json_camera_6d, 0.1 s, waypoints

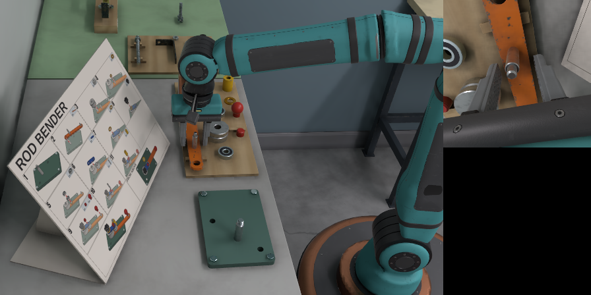R -66 -18 1334, -9 75 66, -99 2 -16, 41. Camera 899, 9 -75 -66
{"arm": {"position": [-0.066, -0.018, 1.334], "rotation": [0.134, 0.662, -0.737, -0.987, 0.022, -0.160], "gripper": 0.041}}

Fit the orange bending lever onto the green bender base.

{"arm": {"position": [-0.066, -0.018, 1.334], "rotation": [0.137, 0.664, -0.735, -0.987, 0.027, -0.160], "gripper": 0.017}}
